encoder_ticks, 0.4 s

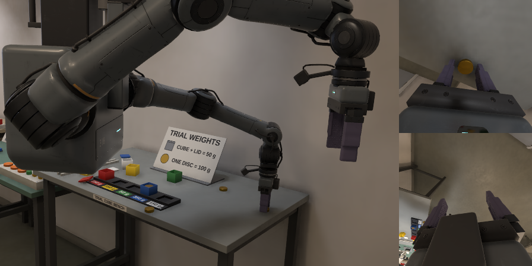R joints 133 6 -135 64 -78 54 136, 590 -152 419, 0 0 -100, 0 -100 0, 94. L joints 75 51 -99 50 -68 6 77, 532 535 18, 0 0 -100, 24 97 0, 50. Torso joints 478. Base. Camera 363 -933 595, -6 98 -20, 100 7 5
3557,2117,511,2774,1164,2666,3595,94,2904,2626,924,2614,1269,2114,2922,50,478,0,0,2048

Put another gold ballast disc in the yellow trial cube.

3557,2117,511,2773,1163,2667,3595,94,2904,2623,924,2611,1269,2114,2922,0,478,0,0,2048
